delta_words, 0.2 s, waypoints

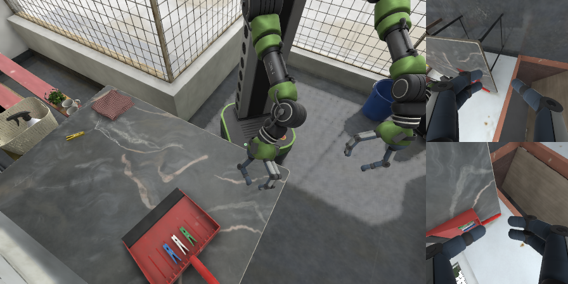R 119 628 235, -15 56 -82, 70 -53 -49, 34, tips 0 -26 129, 12 25 131, -12 25 131. L 442 609 319, -60 75 -28, 69 31 -65, 50, tips 0 34 145, 12 -33 146, -12 -33 146. Camera 767, -1 84 54, 100 1 0

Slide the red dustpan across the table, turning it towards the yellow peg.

R left 17 down 5 near 8 tipnear 2 ccw 4 tipleft 6 open 1t500500500i500500500m500500500 L left 24 down 7 near 3 tipnear 3 cw 15 tipright 10 open 1t500500500i500500500m500500500
